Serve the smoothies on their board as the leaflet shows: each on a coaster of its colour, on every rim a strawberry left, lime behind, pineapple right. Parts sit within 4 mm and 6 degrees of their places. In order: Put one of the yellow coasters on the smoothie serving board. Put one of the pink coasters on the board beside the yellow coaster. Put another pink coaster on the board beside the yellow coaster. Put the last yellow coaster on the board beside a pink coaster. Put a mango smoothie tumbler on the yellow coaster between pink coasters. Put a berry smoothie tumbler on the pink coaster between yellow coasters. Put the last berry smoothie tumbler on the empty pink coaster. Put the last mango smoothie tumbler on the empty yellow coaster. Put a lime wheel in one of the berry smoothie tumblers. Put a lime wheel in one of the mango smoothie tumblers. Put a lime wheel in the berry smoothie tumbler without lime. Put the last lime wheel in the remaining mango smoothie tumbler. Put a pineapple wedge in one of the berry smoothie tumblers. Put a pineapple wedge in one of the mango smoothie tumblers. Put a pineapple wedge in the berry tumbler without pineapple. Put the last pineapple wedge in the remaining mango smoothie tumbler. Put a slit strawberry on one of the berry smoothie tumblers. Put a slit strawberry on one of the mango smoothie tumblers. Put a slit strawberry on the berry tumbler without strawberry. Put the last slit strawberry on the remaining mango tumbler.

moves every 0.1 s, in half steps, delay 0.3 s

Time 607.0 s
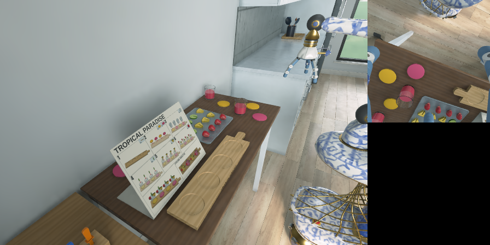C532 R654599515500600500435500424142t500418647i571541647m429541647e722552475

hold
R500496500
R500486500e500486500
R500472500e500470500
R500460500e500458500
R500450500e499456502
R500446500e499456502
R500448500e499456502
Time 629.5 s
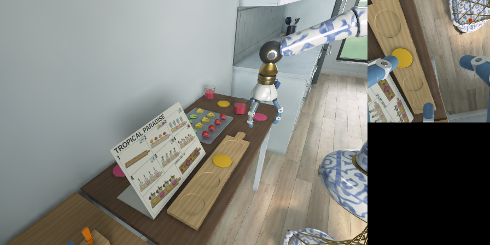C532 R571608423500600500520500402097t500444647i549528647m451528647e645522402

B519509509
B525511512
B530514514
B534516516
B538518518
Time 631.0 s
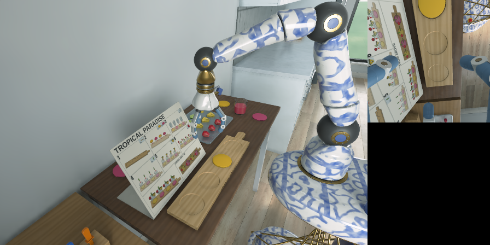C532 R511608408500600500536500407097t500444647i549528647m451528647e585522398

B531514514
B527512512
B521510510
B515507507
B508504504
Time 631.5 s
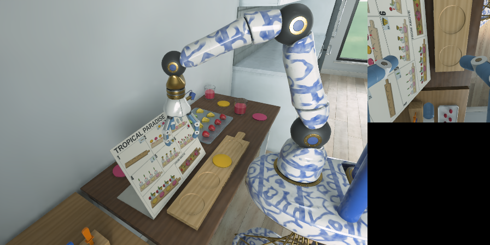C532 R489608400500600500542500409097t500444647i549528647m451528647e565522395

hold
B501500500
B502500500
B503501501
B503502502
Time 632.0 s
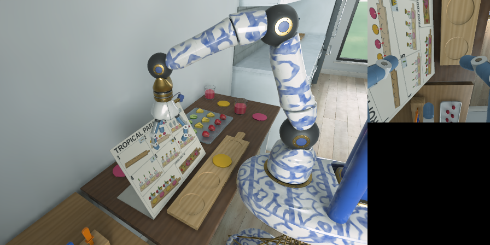C532 R483608397500600500543500410097t500444647i549528647m451528647e560522394

B504502502
B505502503
B506503503
B507503503
B508503503
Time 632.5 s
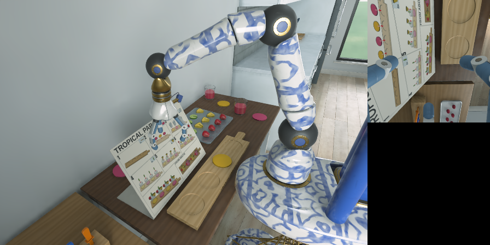C532 R481608396500600500544500410097t500444647i549528647m451528647e558522394

B508504504
B509504504
B509504505
B510504505
B510505505
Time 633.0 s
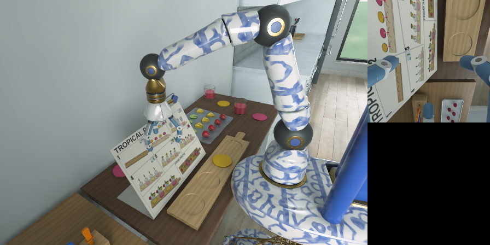C532 R476608394500600500545500411097t500444647i549528647m451528647e553522393

B510505505
B510505504
B510504504
B510504505
B510504505
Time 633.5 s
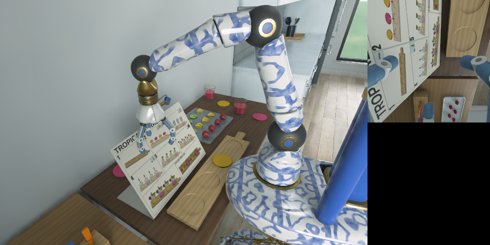C532 R470608391500600500546500411097t500444647i549528647m451528647e547522391

B510504504
B509504504
B509504504
B508504504
B507504504
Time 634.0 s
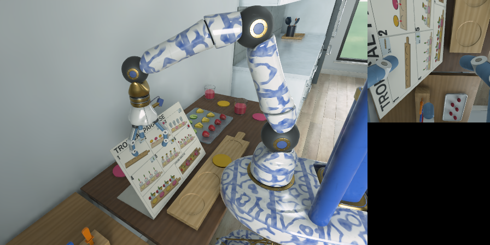C532 R465608389500600500548500412097t500444647i549528647m451528647e542522390

B507503503
B506502503
B505502502
B504502502
B503502501
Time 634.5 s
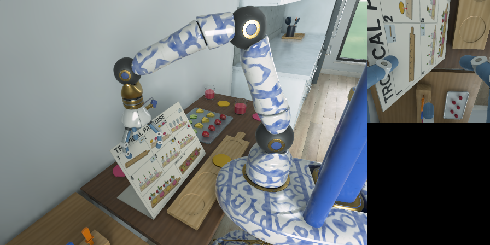C532 R460608387500600500549500413097t500444647i549528647m451528647e538522389

B502501501
hold
hold
B501500500
B502501501
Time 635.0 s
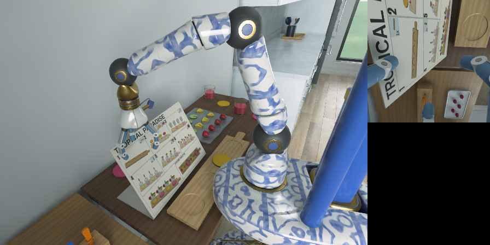C532 R458608386500600500549500413097t500444647i549528647m451528647e536522388

hold
B502501501
B504501502
B505502502
B504502502
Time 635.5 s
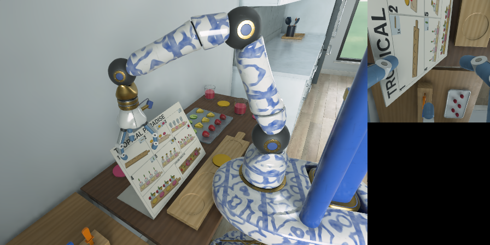C532 R458608385500600500550500413097t500444647i549528647m451528647e535522388

B504502502
B505502502
B505502502
B505502503
B505502503
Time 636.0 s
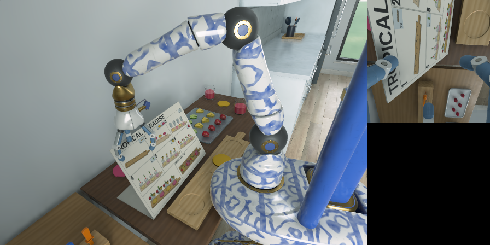C532 R456608384500600500550500414097t500444647i549528647m451528647e532522387

B504502502
B504502501
B503502501
B503501501
hold
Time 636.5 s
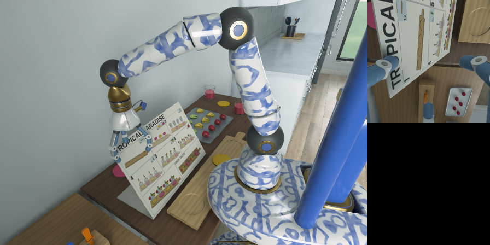C532 R453608383500600500551500414096t500445647i549528647m451528647e530522386

B501501501
hold
Rt500498500
Rt500499500
hold
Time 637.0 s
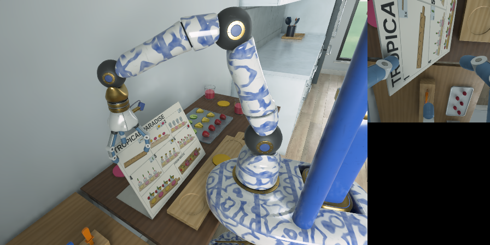C532 R452608382500600500551500414096t500445647i549528647m451528647e529522386

hold
R497480500t500498500i501501500m499501500
R490458505t500497500
R471446515t500498500
R451450527
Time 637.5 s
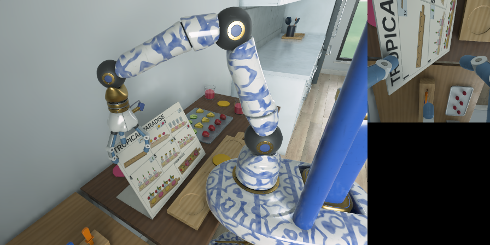C532 R452608382500600500551500414097t500444647i549528647m451528647e529521386

R426472542500502500500t500501500
R408494553500504500500
R399516561500510500500
R398528566500518500500
R401532571502526501500
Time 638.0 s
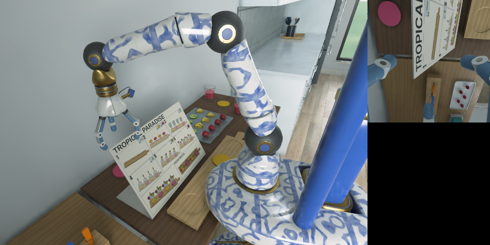C532 R440597388500600500550500414099t500442647i550529647m450529647e517527389

R408534575502534501500
R426542579500538503500
R446554580500538503500
R477574574503538503500
R501592564503536503500
